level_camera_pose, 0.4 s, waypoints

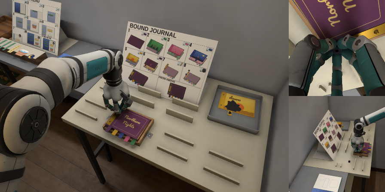R -129 651 564, 0 100 0, -95 0 32, 13, tips 0 -14 146, 14 -4 146, 9 11 146, -8 12 146, -14 -5 146. Base. Camera 703, -2 72 70, 100 3 0
R468663391500600500405500532013t500500500i500500500m500500500r500500500l500500500 B500500500

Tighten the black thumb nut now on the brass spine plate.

R468663391500600499461500592000t500504498i492502495m494495496r505494496l507502496
